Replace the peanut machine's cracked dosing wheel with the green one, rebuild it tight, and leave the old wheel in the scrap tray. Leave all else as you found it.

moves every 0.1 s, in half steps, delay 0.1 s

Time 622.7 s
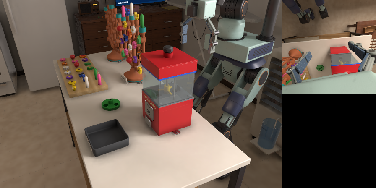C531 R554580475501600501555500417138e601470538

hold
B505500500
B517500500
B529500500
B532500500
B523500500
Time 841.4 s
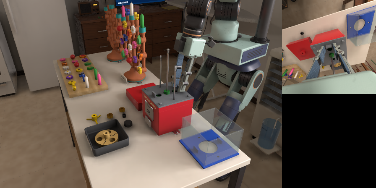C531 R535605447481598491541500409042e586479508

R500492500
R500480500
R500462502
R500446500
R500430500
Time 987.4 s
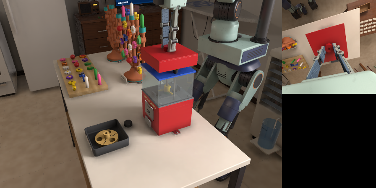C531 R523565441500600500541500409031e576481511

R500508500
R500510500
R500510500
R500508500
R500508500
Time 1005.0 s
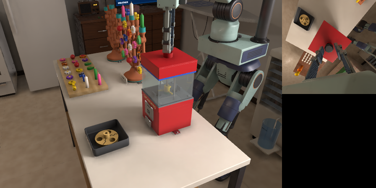C531 R522565441500600500508500600044e565483518

R500500500500420500478
R500500500500446500500
R502500500500472500500
R500500502502488500500
hold
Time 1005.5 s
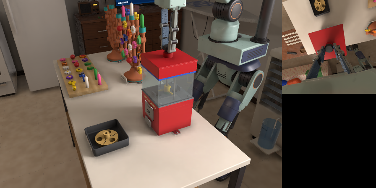C531 R523565441500600500456500590033e562483519

hold
R500500502500530500500
R500500502500562500500
R500500502500588500500
R500500502500604500500
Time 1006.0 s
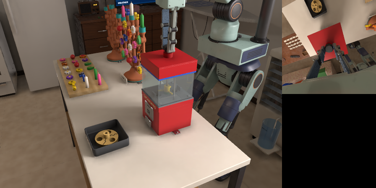C531 R523565441500600500484500599033e564483518

R500500500500608500500
R500500500500608500500
R500500500498608500500
R500500500498608500500
R500500500498610498500
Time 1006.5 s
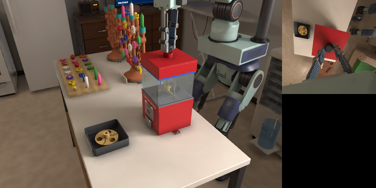C531 R523565441500600500576500565033e569482515

R500500500500610498500
R500500500500610500500
R500500500500610500500
R500500500500608498500
R500500500500608498500
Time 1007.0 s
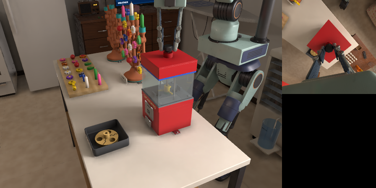C531 R523565441500600500595500468033e573481513

R498500500498608500500
R498500500498610500500
R498500500500608498500
R498500500500610498500
R500500500500608500500
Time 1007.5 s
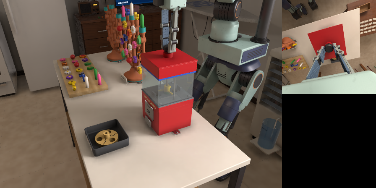C531 R523565441501600500522500403033e576481510

R500500500500610500500
R498500500500608500500
R498500500500610500500
R498500500500610500500
R500500500500608500500
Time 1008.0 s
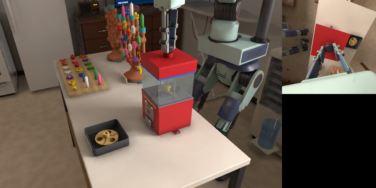C531 R523565441500600500428500431033e580482507

R500500500500610500500
R500500500500608500500
R500500500500596500500
R500500500500578498511
R500500500500542498500
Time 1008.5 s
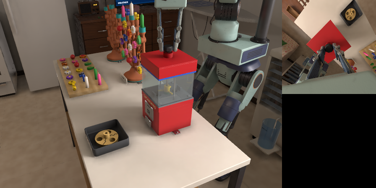C531 R523565441500600500402500520032e583482504

R500500500500502500500
R500498502500468502500
R500500502500442500500
R500500500500418500500
R500500498500402500500
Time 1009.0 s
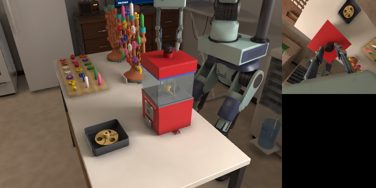C531 R523565441500600500400500501044e582482505

R500500500500394500500
R498500500500394502500
R500500500500394502500
R502500500500394500500
R500500500500396500500
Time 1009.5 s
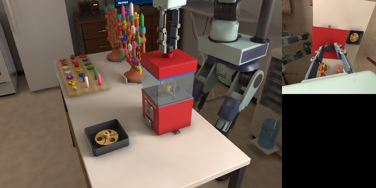C531 R523565441500600500445500416044e578481508

R498500500500394500500
R500500500500392500500
R500500500500392502500
R500500500500392502500
R500500502502392500500
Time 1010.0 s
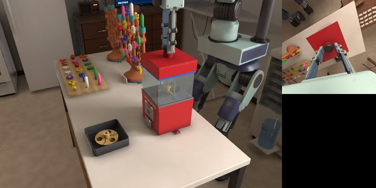C531 R522565441500600500542500409044e575481511

R500500502502394500500
R500500500500394500500
R500500500500396502500
R500500498500394502500
R500500500500394500500
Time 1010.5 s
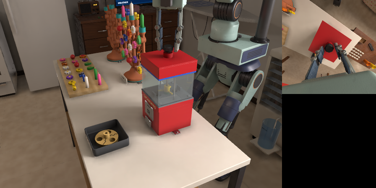C531 R523565441500600500599500487044e571481514

R500500500500396500500
R500500500500394502500
R500500500500394502500
R500500500502392500500
R500502500502394500500
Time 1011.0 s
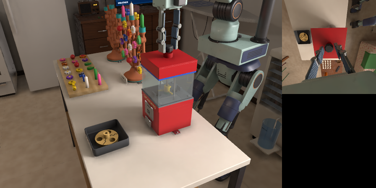C531 R523565441500600500564500576044e567482516

R500502500500394500500
R500500502500396502500
R500498500500406502500
R500500500500422500478
R498500500500446500500
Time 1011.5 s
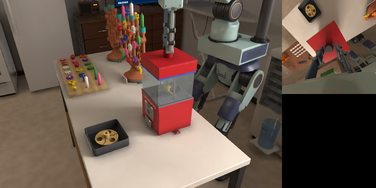C531 R523565441500600500476500597044e563483519

R500500500500470500500
hold
R500500502500498500500
hold
hold
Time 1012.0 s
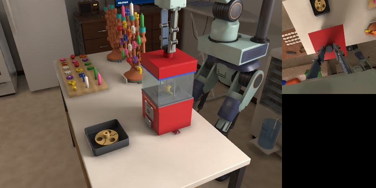C531 R522565441500600500457500590033e562483519

R500500502500528500500
R500500502500560498500
R500500502500586498500
R500500502500602498500
R500500500500610500500
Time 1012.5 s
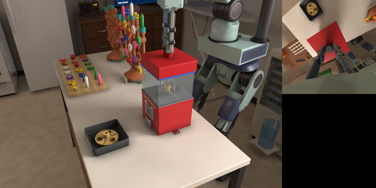C531 R522565441500600500504500600033e565483518

R500500500500610500500
R500500500500610500500
R500500500500608500500
R500500500500606498500
R500500500498606498500
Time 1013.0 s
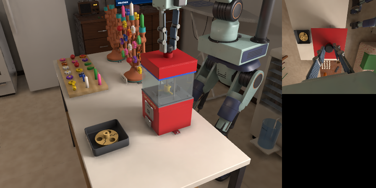C531 R523565441500600500588500548033e569482515

R500500498498608500500
R500500498500606500500
R500500498500608498500
R498500498498610498500
R498500498498606500500
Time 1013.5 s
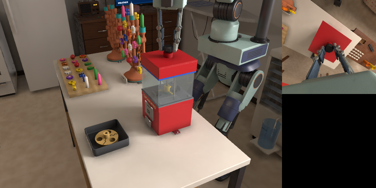C531 R523565441500600500586500450033e573481512

R498500498500608500500
R498500498498608498500
R498500500498608500500
R498500500498608500500
R498500500498608500500
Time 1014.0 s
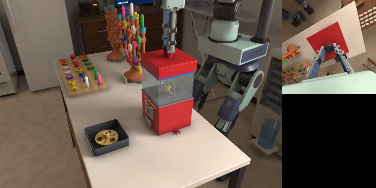C531 R523565441500600500502500400033e577481509

R498500500498610500500
R498500500500608500500
R498500500500608500500
R498500500500606500500
R498500502498610498500
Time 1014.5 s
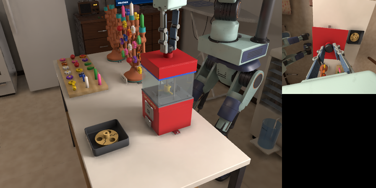C531 R523565441500600500415500447033e580482506

R498500502498606498500
R500500502500594500500
R500500502502578500511
R500500502502542498500
R500500500500504500500
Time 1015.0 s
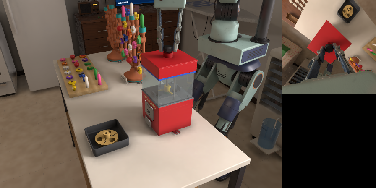C531 R522565441500600500404500529039e583482504

R500500500500468500500
R502500500500440500500
R500500500500416500500
R500500500500402502500
R500500498500394502500
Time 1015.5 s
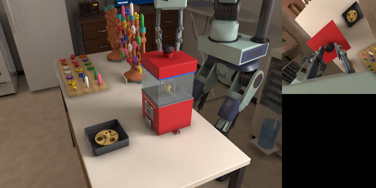C531 R523565441500600500402500480044e581482506

R500500500500394500500
R500500500500396500500
R500498500500394502500
R500498500500392502500
R500500500502394500500
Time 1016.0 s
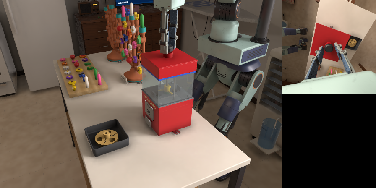C531 R523565441500600500465500406044e577481509

R500500500502394500500
R500500500500396500500
R498500502500396502500
R500500500500394502500
R500500500500394500500
